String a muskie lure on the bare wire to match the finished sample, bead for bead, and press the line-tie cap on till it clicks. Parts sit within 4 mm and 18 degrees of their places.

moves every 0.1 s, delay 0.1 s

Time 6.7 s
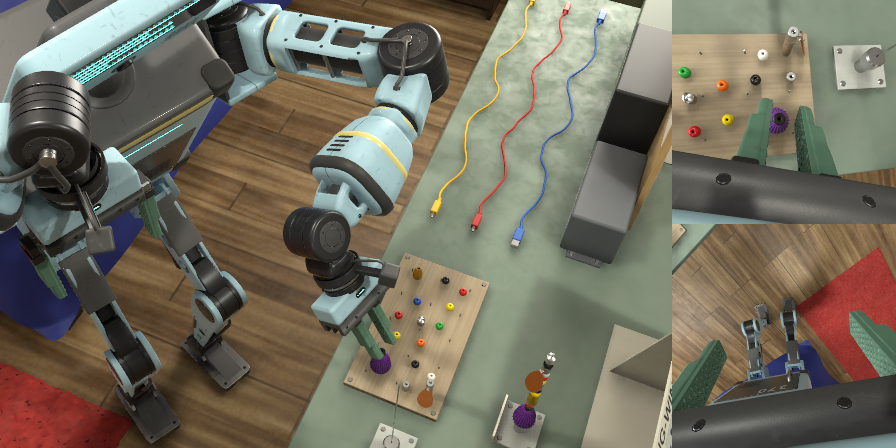C554 R437687375501600500423501436110e370669371 L519769389544582463435501424021e531709475

L501510500
L500506500
hold
hold
L500500500500500500487
hold
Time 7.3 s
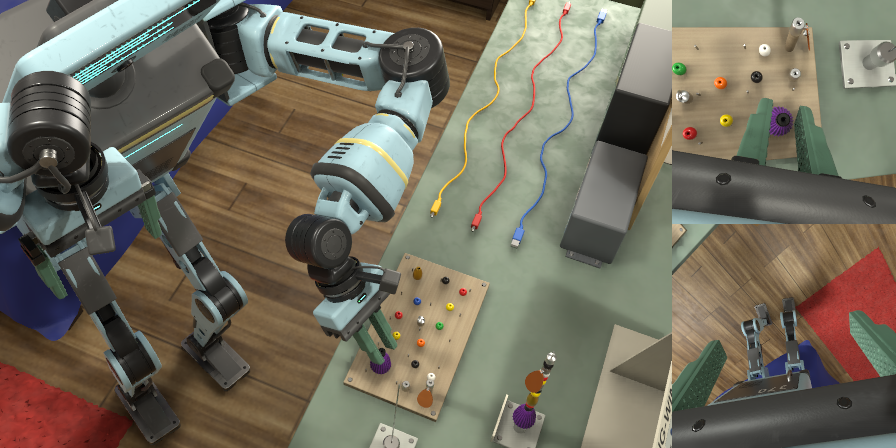C554 R437687375501600500423501436110e370669371 L519772389544582463435500424021e532711475

hold
L500500500500500500496
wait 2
L500498500500500500504
L500491499
L499482497
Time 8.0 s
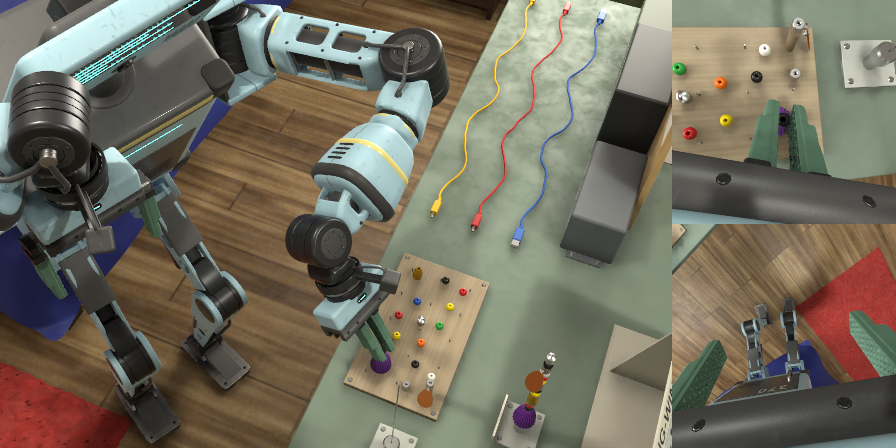C554 R437687375501600500423501436110e370669371 L519772389544582463435500424011e531711475

L497470490
L495460481
L494456475e484478483
L493456473
L492456472
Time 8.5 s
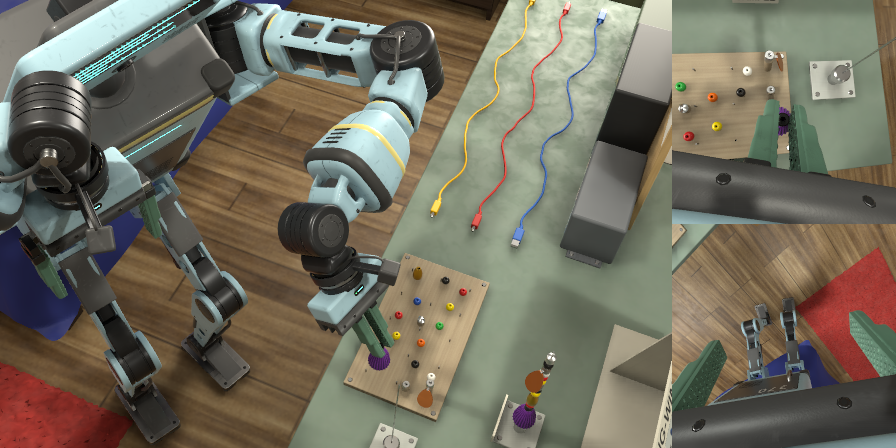C554 R437687375500600500423501436110e370669371 L517755382544582464435501424011e527704471

L493457473499500500500
L493457472
L494457472
L496463474
L499468477
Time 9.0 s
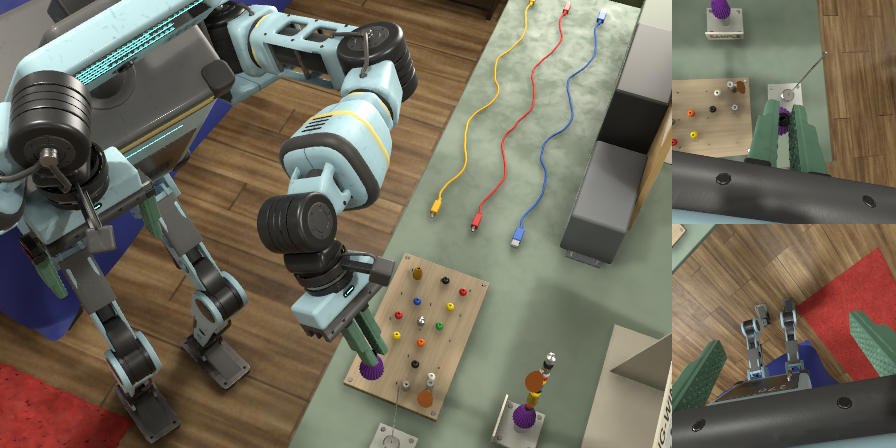C554 R437687375500600500423501436110e370669371 L514734369544582463436500424011e515695460

L503473479
L505475480
L505480483
L505485487
L504492493
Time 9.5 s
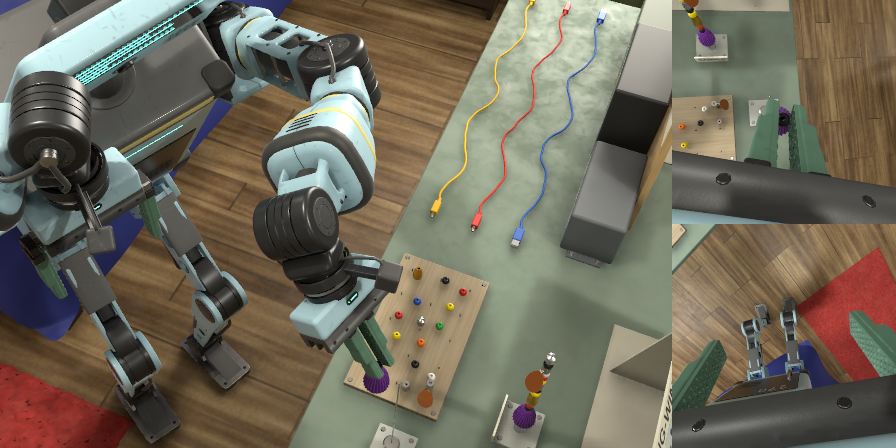C554 R437687375500600500423501436110e370669371 L514718357543582463436500424011e502692450

L502497498
hold
hold
L505501501
L510501502
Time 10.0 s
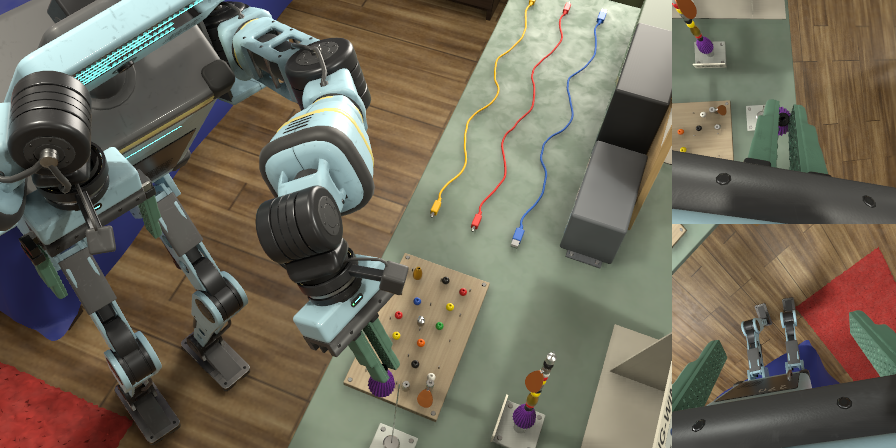C554 R437687375500600500423501436110e370669371 L515715355544582463435500424011e499692448

L513502503
L513503503
L509504502
L503506501
L500509500
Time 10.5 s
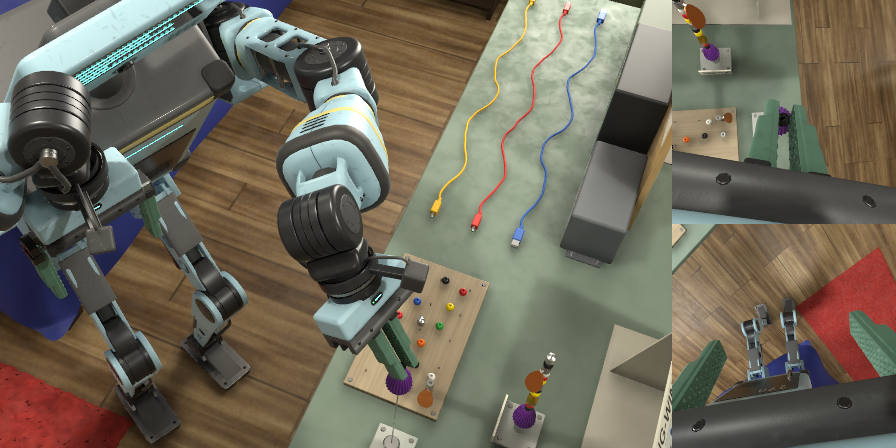C554 R437687375501600500423501436110e370669371 L521717356544582463435500424011e502693450

L500512500
L500516500
L500519500
L500520500
L500521500
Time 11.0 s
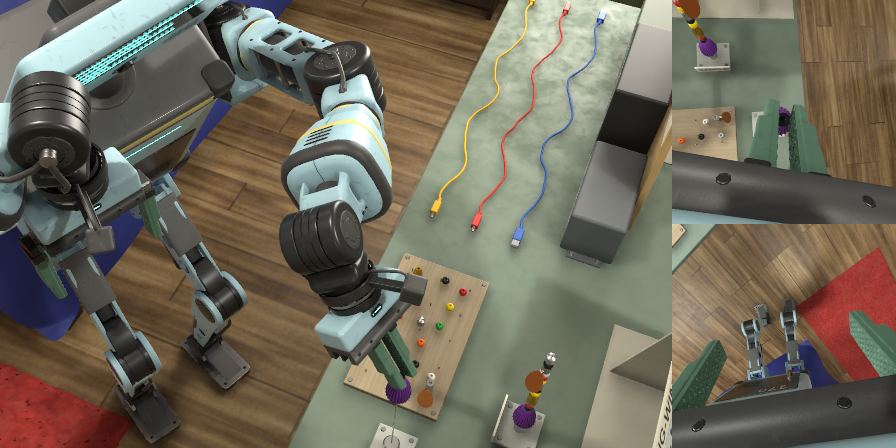C554 R437687375501600500423501436110e370669371 L521724356544582463435500424011e505695451

L500529500
L500537500
L500544500e509515501
L500546500
L499548501
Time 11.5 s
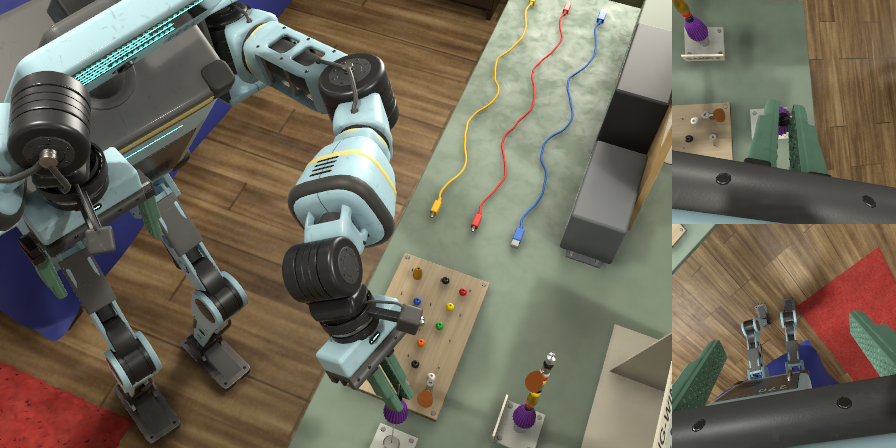C554 R437687375501600500423501436110e370669371 L521741356544582463436500423011e510702451

L499546500
L500536500
L500524500
L500511501
hold
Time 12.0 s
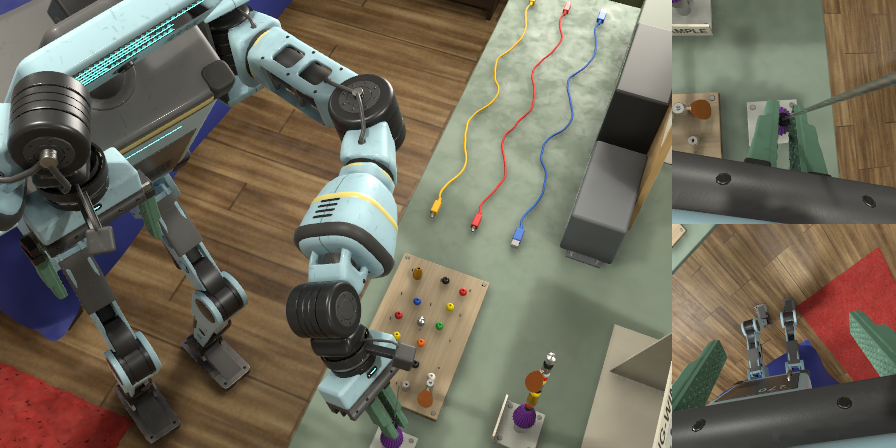C554 R437687375501600500423501436110e370669371 L521761356544582463436500424011e513712451

L500500500
hold
L500500500500499500512
hold
L500500500500500500500
hold
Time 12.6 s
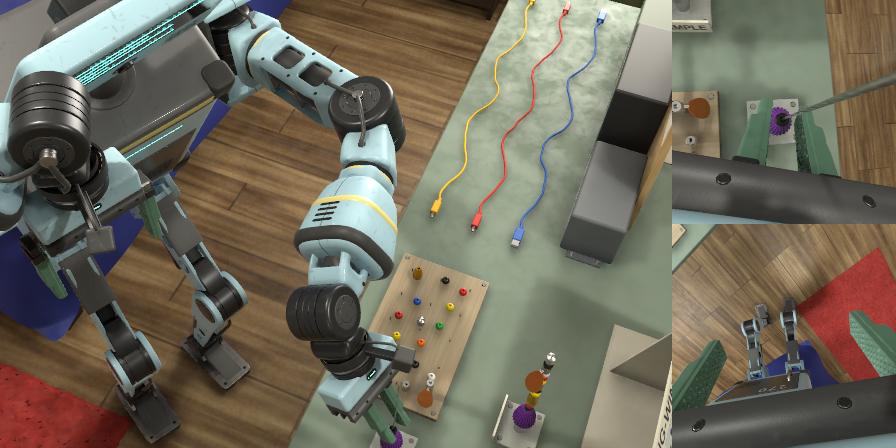C554 R437687375501600500423501436110e370669371 L521763356544582463436500423023e513712451

L499500501
L494500507
L488501515
L485503528500499500500
L486505541500497500500
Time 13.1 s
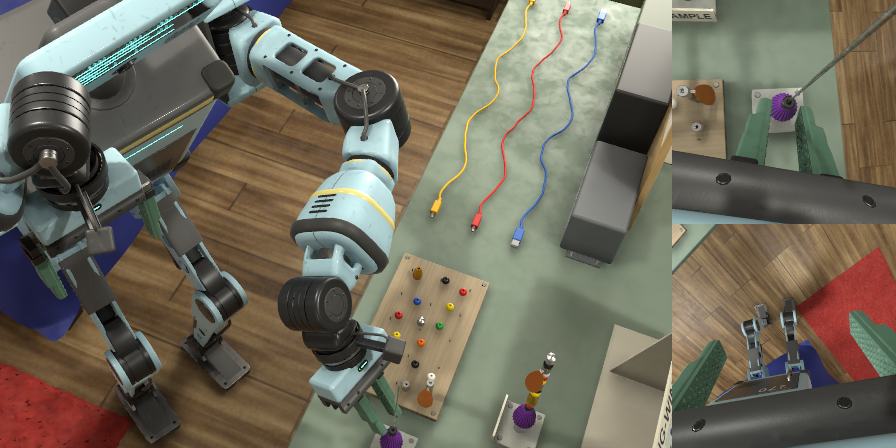C554 R437687375501600500423501436110e370669371 L517764360544582463436500423023e515711453

L495507548501494500500
L505510550501492500500e522494531
L512511549501492500500e521496532
L514511550501492501500e521500534
L515512550501492501500e519502534
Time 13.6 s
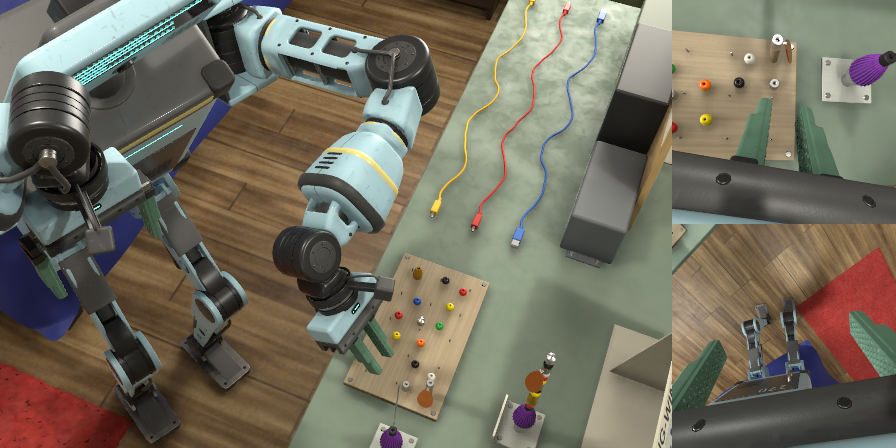C554 R437687375501600501423501436110e370669371 L518768386548582468445500416023e526708468

L516512548500492500500e517502534
L514512542500493500500e514503531
L513513536501493500500
L511514525501495500500
L509513514
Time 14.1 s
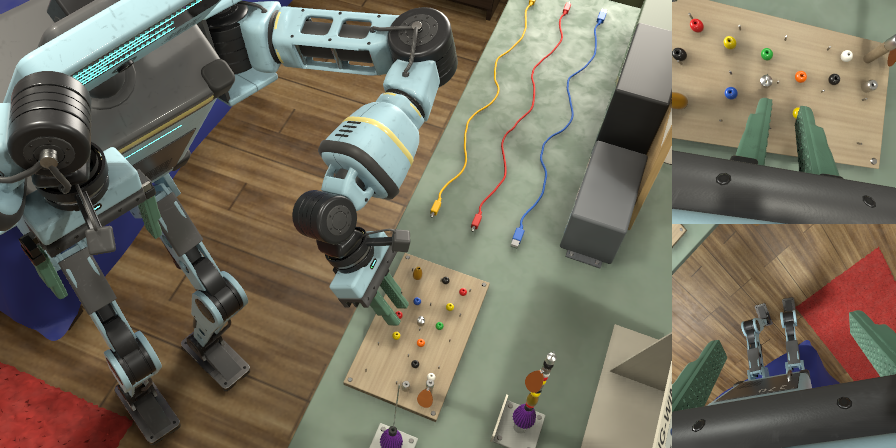C554 R437687375501600500423501436110e370669371 L526774408552582475457500410023e535710485

L505508506
L501502502
hold
L500500500
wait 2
L500505500
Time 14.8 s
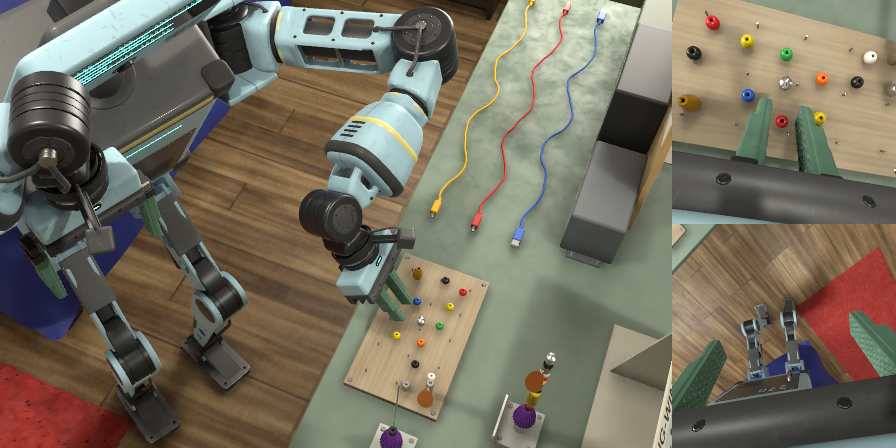C554 R437687375501600500423501436110e370669371 L528777411552582476457500410023e537712488

L499509500
L499510500
L500508500
L500505500
hold
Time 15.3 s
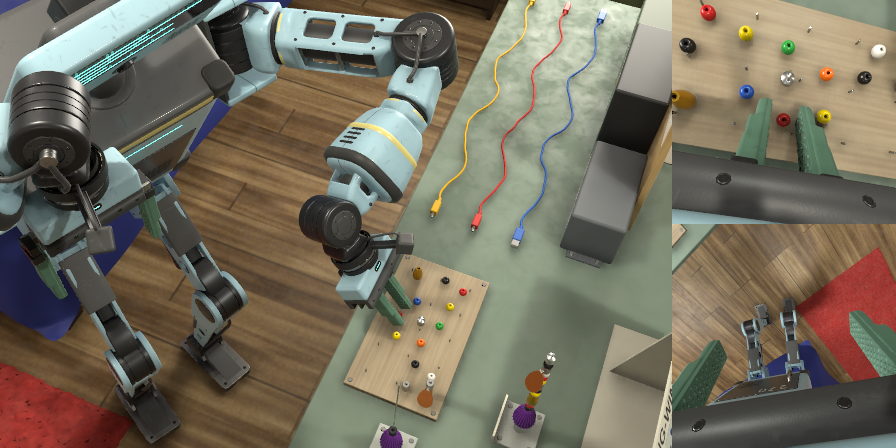C554 R437687375501600500423501436110e370669371 L528781411552582476457500410023e537714487

hold
L500500500500500500486
hold
hold
hold
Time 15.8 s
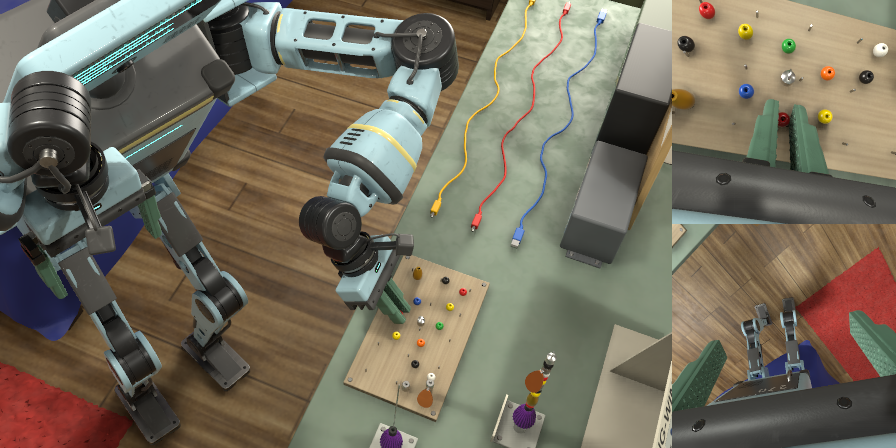C554 R437687375501600500423501436110e370669371 L528782411552582476457500410011e537714487

L500498500
L500491499500500500496
L499482495
L496472485500501500500e494483491
L493465475500502500500e490480483
L492463468500505500500e488481480
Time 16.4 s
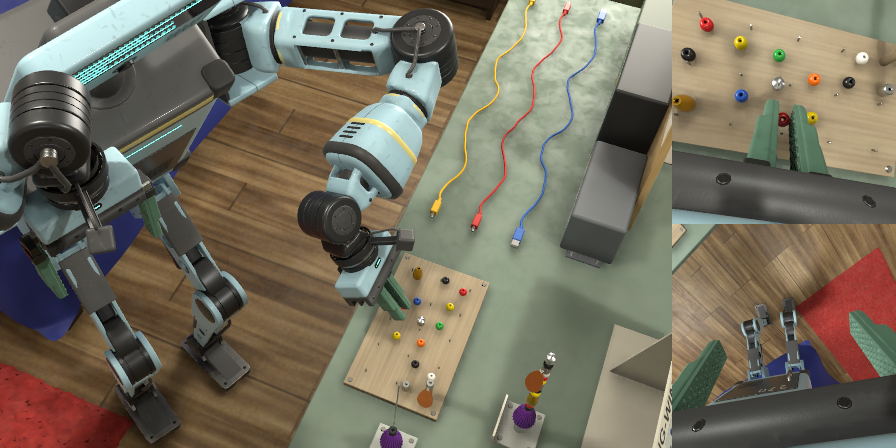C554 R437687375500600500423501436110e370669371 L527776409552582476457500410011e536711486

L491464465500507500500
L491464464499507500500
L491465463499506500500
L491464462500506500500
L491464463500506500500
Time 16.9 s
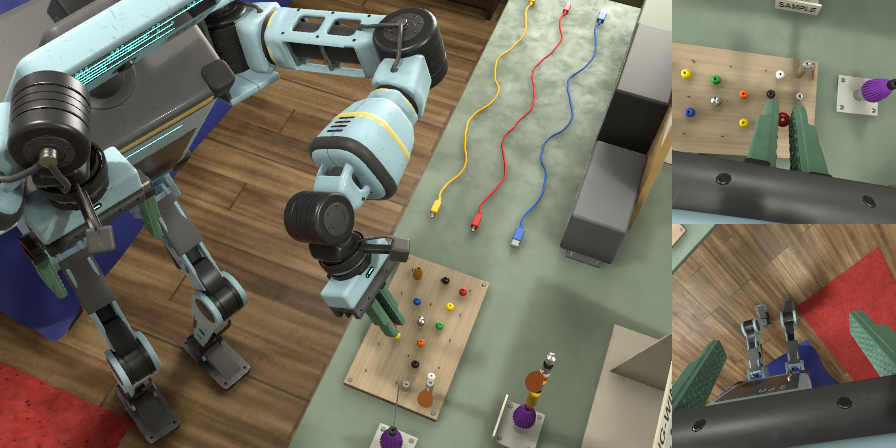C554 R437687375500600500423501436110e370669371 L522755390549582470448500415011e529702475

L491465463499506500500
L492466464499506500500
L495469468499505500500
L498472472499504499500
L501475475500503499500
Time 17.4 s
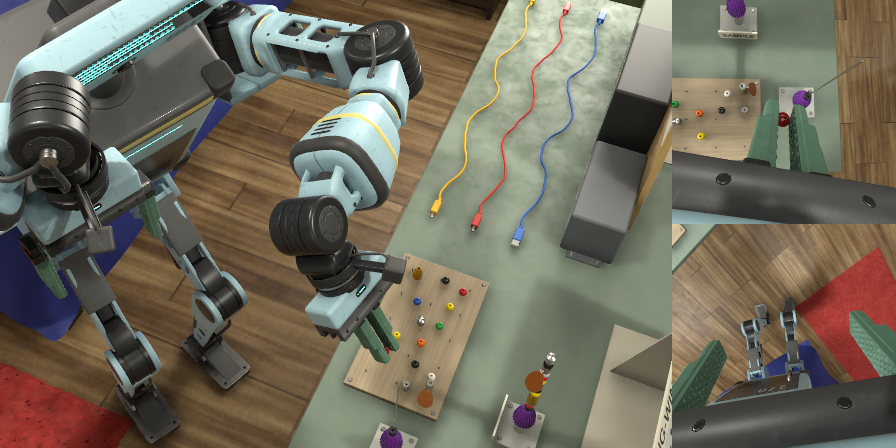C554 R437687375500600500423501436110e370669371 L518738372545582466440500420011e518697462

L504477477500502500500
L505481482
L505486487499501499500
L504492493
hold
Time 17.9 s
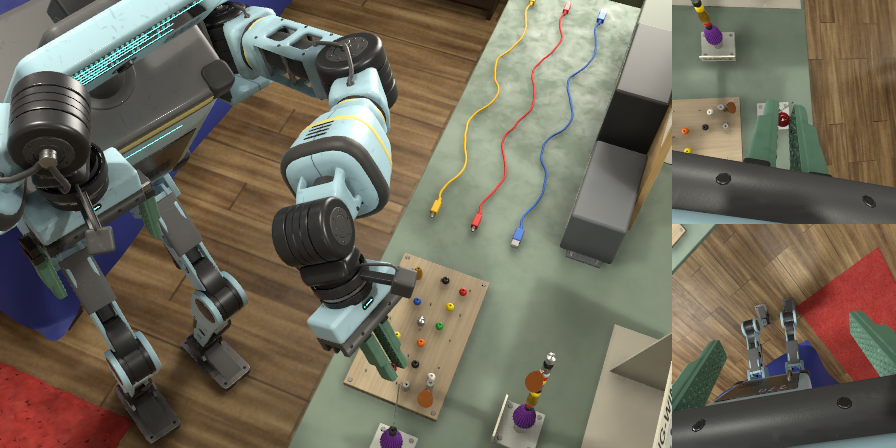C554 R437687375500600500423501436110e370669371 L519725359544582464436500423011e508694454

hold
L500500500
L500500499
L502501495
L504503491
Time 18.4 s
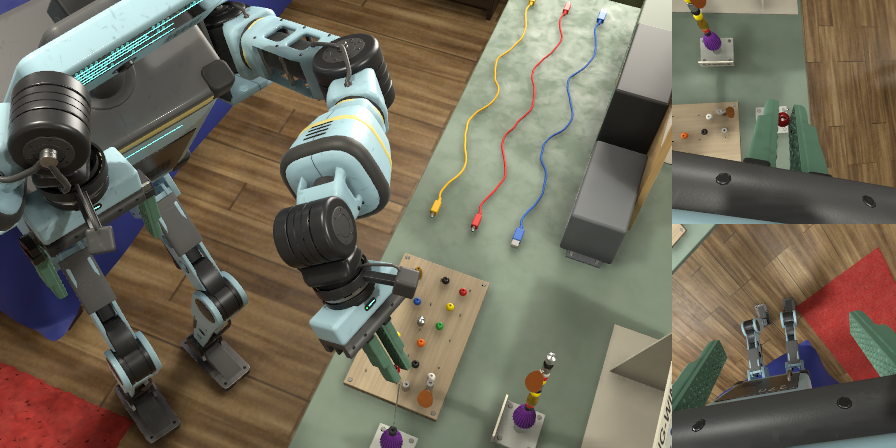C554 R437687375501600500423501436110e370669371 L519724359544582463436500423011e508694453

L504505493
L502506496
L501508499
L501511500
L501520500
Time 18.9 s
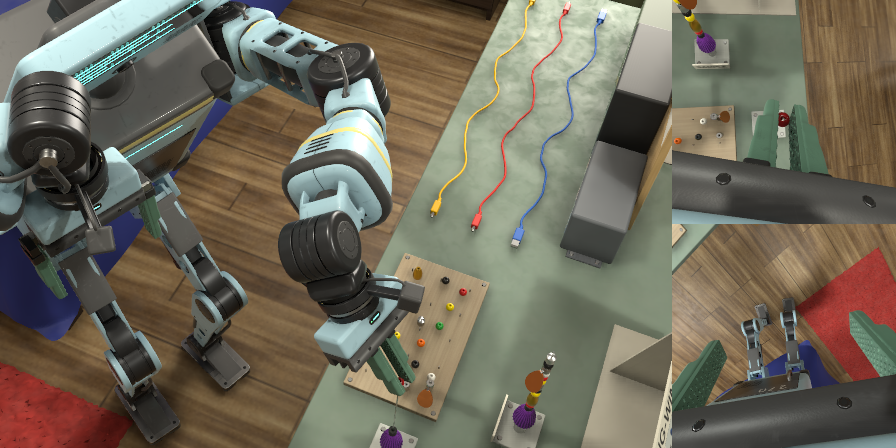C554 R437687375501600500423501436110e370669371 L521728356545582463436500423011e506696451

L500531500e507509501
L500541500
L500547500500500501500
L500549500
L500546500
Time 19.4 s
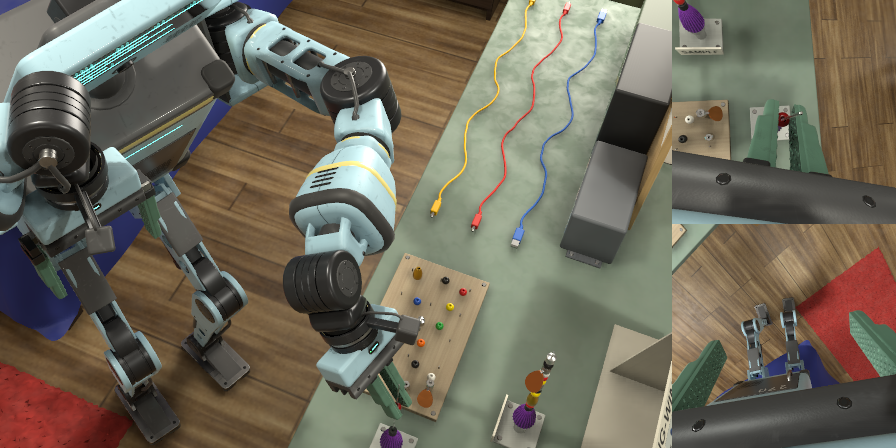C554 R437687375501600500423501436110e370669371 L521745356544582463436500423011e510703451

L499537501
L499525500
L500512500
L500503500
hold
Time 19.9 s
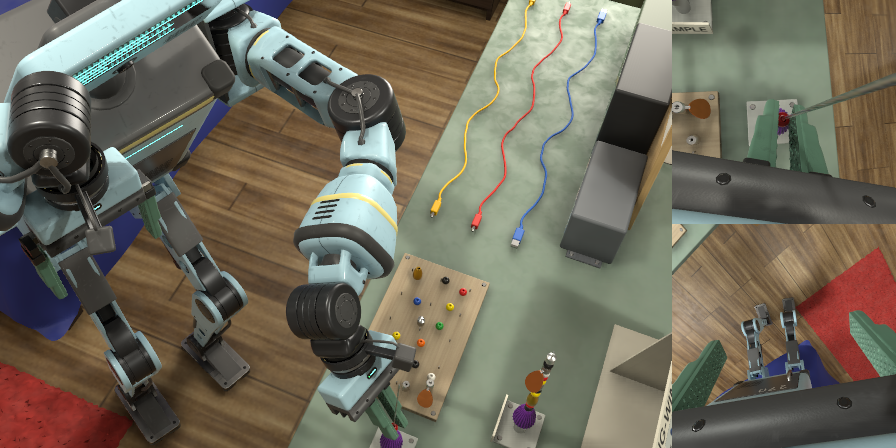C554 R437687375501600500423501436110e370669371 L521762356544582463436500423011e513711451

hold
L500500500500500500514
hold
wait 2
L497500504
L491500509
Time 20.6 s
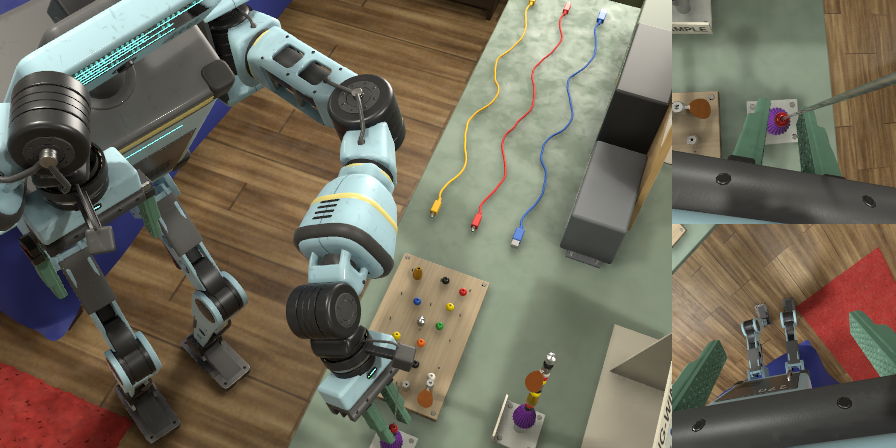C554 R437687375501600500423501436110e370669371 L521762356544582463436500423025e513711451

L487501520
L485502533
L491503544
L501505548e525492534
L510506549501500500500e525494538
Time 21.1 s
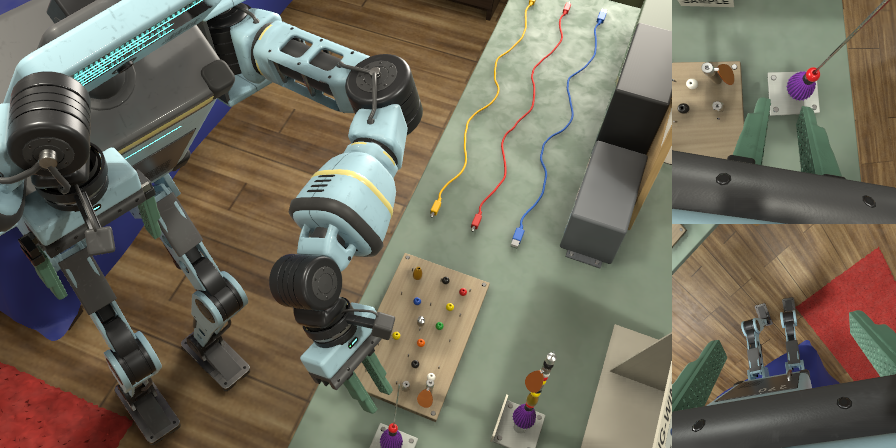C554 R437687375501600501423501436110e370669371 L515763369544582463436500423025e521708460

L514506549e524496541
L516506549e523500544
L517506549e521500547
L518507548
L517506547
